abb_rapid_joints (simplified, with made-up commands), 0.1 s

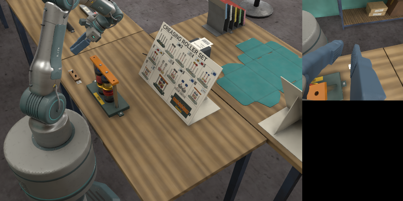R joints -19 26 109 34 88 44, 337 252 205, -71 35 -61, 57 80 -19, 22. Torso joints 158. Base. Camera -264 -873 1111, 49 50 -71, 71 -70 0
MoveAbsJ [-18.8,25.7,108.7,34.3,88.2,44.5], v10, fine, tool0;
g_MoveTo 22.4;
Set_torso [157.6];
Set_base [0.0,0.0,0.0];

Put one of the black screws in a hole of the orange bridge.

MoveAbsJ [-20.3,34.1,106.7,41.0,92.2,29.9], v400, fine, tool0;
Set_base [-0.1,-0.1,0.0];
